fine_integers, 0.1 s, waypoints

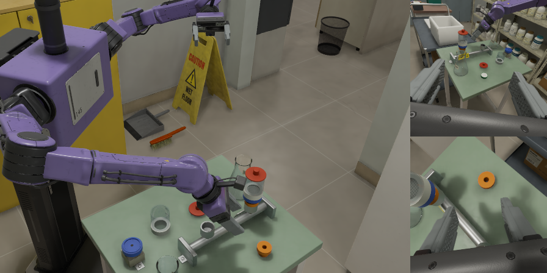R 652 -231 130, 53 25 -81, 31 -95 -9, 63. L 431 311 340, 33 -91 -24, -94 -33 -5, 94. Base. Camera 744 -953 955, -19 76 -62, 96 28 4
65246,-23132,12971,-28064,-4042,-8690,6300,43083,31058,34024,16482,-12191,13378,9400,0,0,0

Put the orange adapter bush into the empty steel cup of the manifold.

70534,-22907,8288,-29998,-1662,-7719,6300,43047,31062,34032,16468,-12193,13375,9400,28,0,0
